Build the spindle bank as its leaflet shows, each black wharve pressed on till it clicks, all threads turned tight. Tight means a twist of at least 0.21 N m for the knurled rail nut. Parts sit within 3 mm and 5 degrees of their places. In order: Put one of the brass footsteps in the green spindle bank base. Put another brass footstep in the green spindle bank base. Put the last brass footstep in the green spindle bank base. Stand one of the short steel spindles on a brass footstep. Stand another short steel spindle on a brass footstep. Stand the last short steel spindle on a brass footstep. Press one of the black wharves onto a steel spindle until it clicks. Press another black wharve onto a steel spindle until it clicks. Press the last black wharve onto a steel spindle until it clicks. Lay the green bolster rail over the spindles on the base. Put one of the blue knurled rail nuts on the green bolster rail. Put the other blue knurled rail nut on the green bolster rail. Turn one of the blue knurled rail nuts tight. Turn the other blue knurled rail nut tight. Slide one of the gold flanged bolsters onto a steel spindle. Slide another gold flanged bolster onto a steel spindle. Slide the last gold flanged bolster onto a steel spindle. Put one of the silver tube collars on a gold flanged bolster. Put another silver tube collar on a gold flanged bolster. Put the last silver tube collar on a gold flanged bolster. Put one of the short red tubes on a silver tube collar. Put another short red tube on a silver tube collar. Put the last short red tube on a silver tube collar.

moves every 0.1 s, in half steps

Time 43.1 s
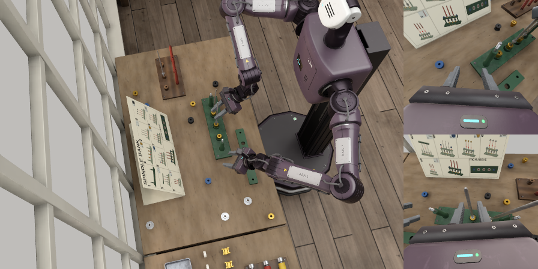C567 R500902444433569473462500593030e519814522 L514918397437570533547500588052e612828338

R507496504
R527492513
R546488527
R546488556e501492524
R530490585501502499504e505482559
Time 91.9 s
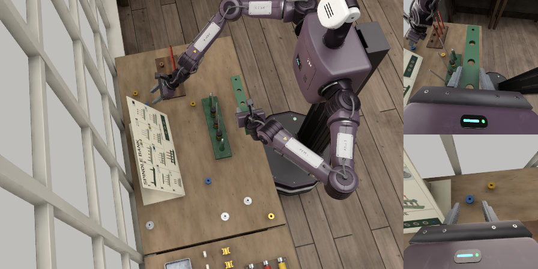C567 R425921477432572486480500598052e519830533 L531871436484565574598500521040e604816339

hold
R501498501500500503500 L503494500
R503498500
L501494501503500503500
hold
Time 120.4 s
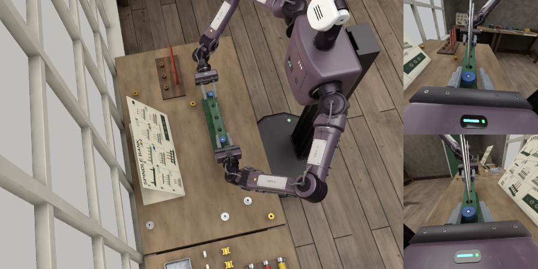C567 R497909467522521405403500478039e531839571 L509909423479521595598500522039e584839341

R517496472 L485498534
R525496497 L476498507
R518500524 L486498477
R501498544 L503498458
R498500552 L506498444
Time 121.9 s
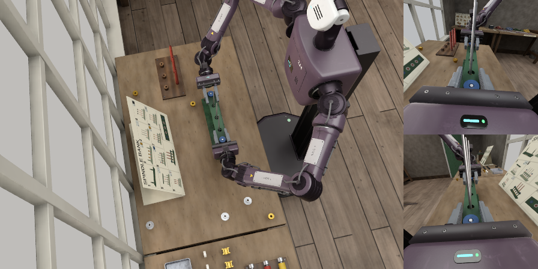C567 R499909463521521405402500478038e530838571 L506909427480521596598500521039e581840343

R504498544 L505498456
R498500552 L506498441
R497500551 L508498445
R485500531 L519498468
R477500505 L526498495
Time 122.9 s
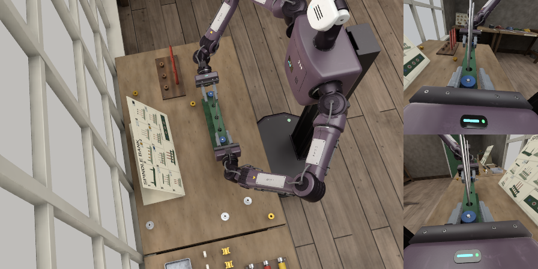C567 R498909464522521405403501478039e530839570 L508909426479521595598500521039e582839342

R524496496 L479498507e477510511
R518498524 L486498477e490502504
R501498544 L503498458
R498500552 L505498442
R497500551 L508498445
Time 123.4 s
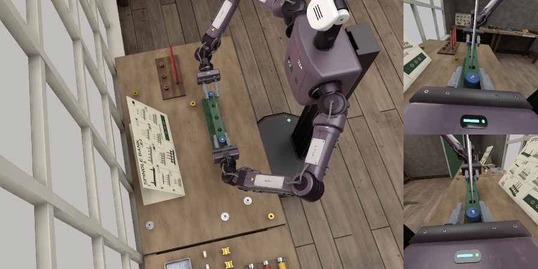C567 R499908470521521404402499478039e533837574 L507909420480521596598499521040e583839342

R493500532 L510498465
R490502515 L513496487
R493500504
hold
hold
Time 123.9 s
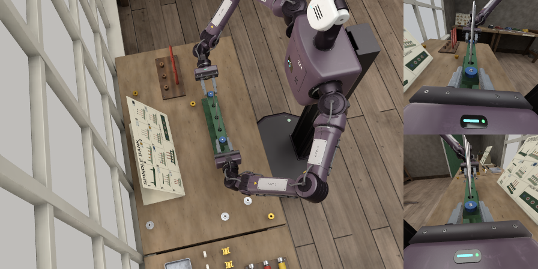C567 R496909474521521404402500478038e533837574 L509909416480521596598500521039e585838341

hold
R494498497 L511500503
R487498493500502500500 L518500510501498501500
R495498474 L510500524
R502496456 L501498544
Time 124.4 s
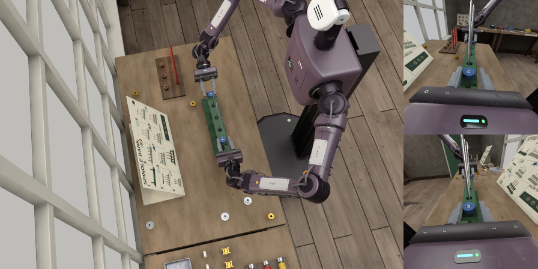C567 R496909471521521405402501478039e532838573 L510909419477521595597501523040e586838340

R505496442 L498498561
R508496445 L495500561
R517494463 L487500538
R526494489 L480500508
R520498520 L486500474500502500500
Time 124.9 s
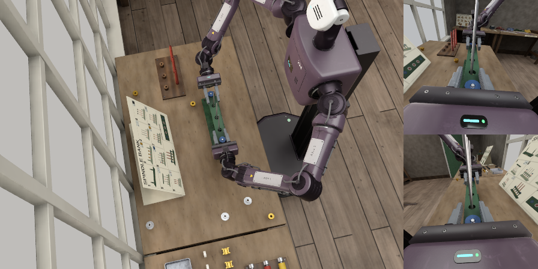C567 R500909463521521404402500479039e531839571 L506909427479520596598500521039e581840343

R502498545 L503498458
R496500557 L508496442
R495502555501498499500 L509496444499496501500
R495502527501486499500 L509498472499486501500
R496502501501472499500 L508498500499472501500
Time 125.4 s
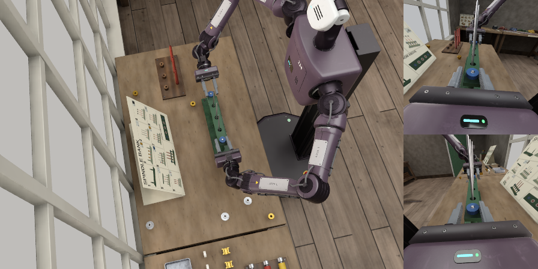C567 R498909473528521406404500472038e532837573 L508909418472521594596500529039e586839341

R497500494500466500500 L506498509500466500500
R499496496500468500500 L501498501500468500500
R503498500500480500500 L501498499500480500500
hold
hold
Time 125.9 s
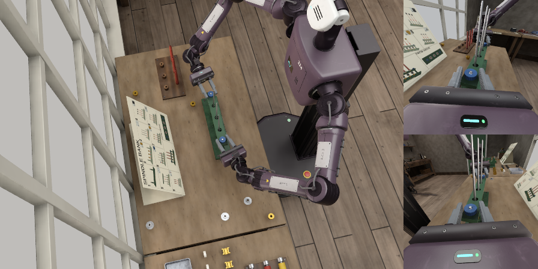C567 R498909472545521413411500454038e524837564 L508909418455521587589500546039e594839339

R501498501500500500462 L501498501500500500462
L501500501
hold
hold
hold
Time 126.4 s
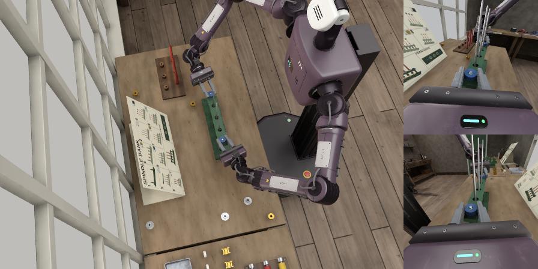C567 R498909472545521413411500454029e524837564 L508909418455521587589500546030e594839339

hold
R500498500500504500500 L501498501500504500500
R499498499500516500500 L504498501500516500500
R499500499500530500500 L506498503500530500500
R497500500500538500500 L506498503500538500500
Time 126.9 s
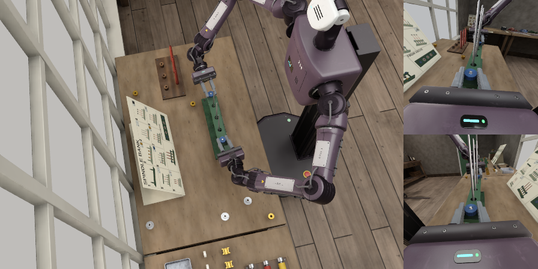C567 R497909472532521408406500467029e528837569 L508909418468521592595500533029e591839339

R497500500500538500500 L506498503500538500500
R497500500501540501500 L506500503500538500500
R496500501501540501500 L506500503501538501500
R496498501500540500500e532500527 L506500503500538500500
R497498503500540500500 L507500502500540500500
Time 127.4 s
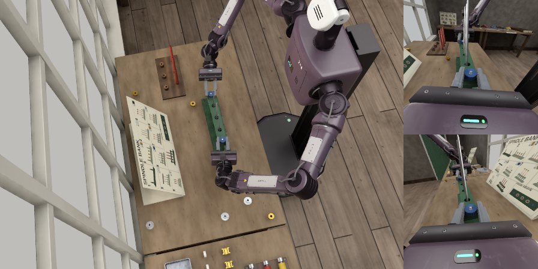C567 R496909471499521402400500501029e538838578 L509909418500520598600500500029e577838344

R497498503500540500500 L507500502500540500500
R497498503500540500500 L507500502500540500500
R499498501500538500500 L507500502499542501500
R499498501500536500500 L507498502499538501500
R500498503500522500500 L504498501500524500500
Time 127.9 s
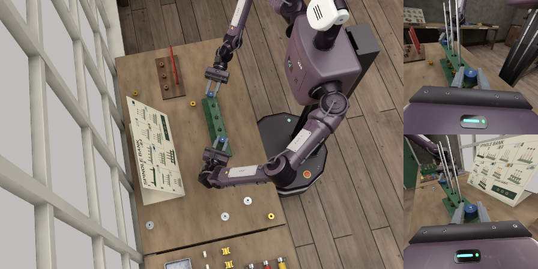C567 R495909472468521407405500532029e545839583 L510909418531521593595500468029e559836355

hold
L503498500
hold
R501498501500502500520 L503498500500500500519
hold
hold
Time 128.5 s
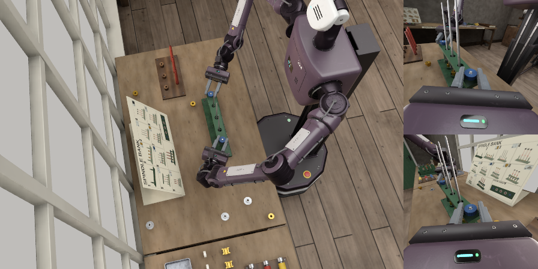C567 R495909472466521408406500535034e545839583 L510909418535520592594500465029e557836357

hold
hold
hold
R504498501 L501498496
R512492521 L492492474
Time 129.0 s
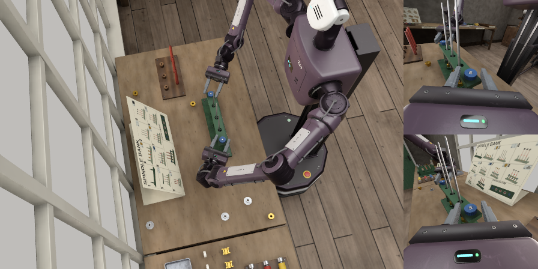C567 R496908473466521409406500535048e546839583 L510909418535520592594499465048e557836357

R514486545500502500500 L485486453499498501500
R488476556507508499500 L491486450496484504500
R454472553514514495500 L501492460493470504500
R425474537516518493500 L509498463491464503500
R406482521516518493500 L513502462490462501500
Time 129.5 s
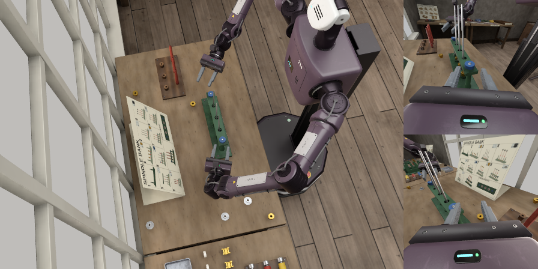C567 R485903485457531415411500546048e554832589 L509907406513526596599500486048e567832349

R398490513517518492500 L513502462490462501500
R397496509516518490500 L515502463492462500500
R397500506516518490500e445498470 L517502463490462498500
R398502504517520489500e438496462 L520504463490462498500
R398504502517522489500e440502458 L520504463490462498500
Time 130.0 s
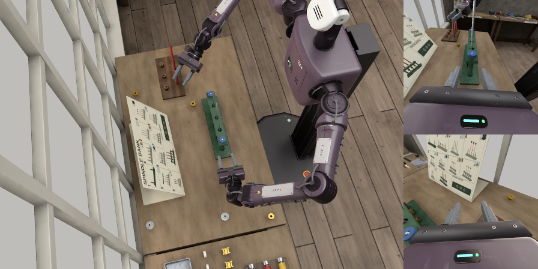C567 R455903487447548430420500560048e542831583 L513908395479535591597500523048e589828338

R401510499516522487500 L522504462489460497500
R401514499517520486500 L522504462490460496500
R402518500517520486500 L520504463490462496500
R404526504514520486500 L519504462490462496500
R409538510513518487500 L519504462492460494500
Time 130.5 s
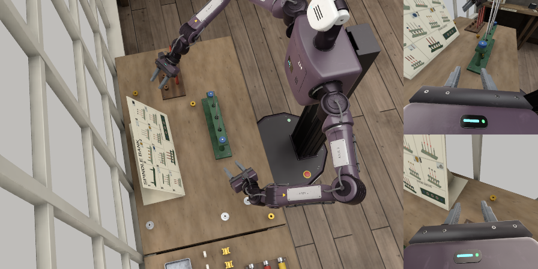C567 R428909487443564448433500574048e525833567 L518910385449545573582500557048e613826336

R415548516511516489500 L520504461492458494500
R423554519509514492500 L520504461492460494500
R440550519506510494500 L520504461493460493500
R459540518503506497500 L520504461494458491500
R476526515501502499500 L520504461493458490500
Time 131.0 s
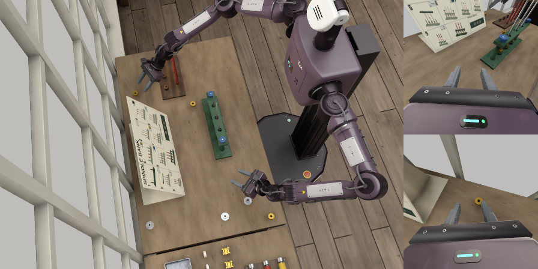C567 R410921491443570458440500580048e515839547 L523911373429554545554500584048e631824339

R490516510501502499500 L519504459493458490500
R496506504 L519504459496458490500
L520504458497456489500
L520504455497456489500
L519504456497456489500
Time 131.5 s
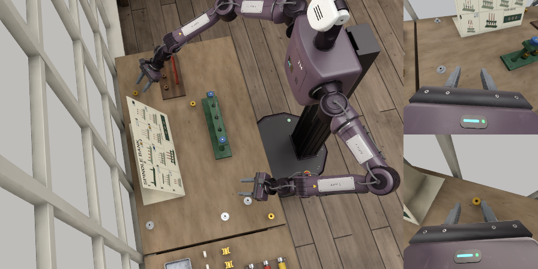C567 R409923492443571458441500581048e515841543 L528913361423563512515500599048e641822343

L519504456497456489500
L519504456499456487500
L516502462500462489500
L513500473500472494500e501506499
L509502483500484497500e500508503
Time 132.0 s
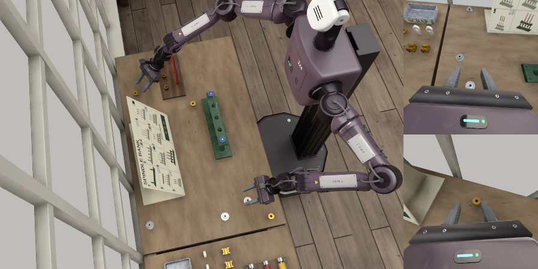C567 R409923492443571458441500581048e515841543 L532914351429570487481500598048e643822344

L506500492500490497500
L503498497
hold
hold
hold
B503500500
